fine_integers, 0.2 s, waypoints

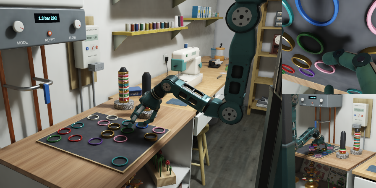R 465 -78 48, 39 20 -90, -62 78 -10, 94, tips 0 -81 152, -2 -1 144, -73 42 153. Base. Camera 224 960 523, 21 -93 -30, -98 -22 0
46499,-7783,4819,-9165,25268,790,9441,0,-8065,15197,-161,-93,14378,-7275,4200,15258,0,0,0

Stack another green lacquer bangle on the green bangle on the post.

47027,-6719,3819,-9272,25135,927,9443,0,-8152,15232,-97,-98,14375,-7268,4196,15261,-12,0,0
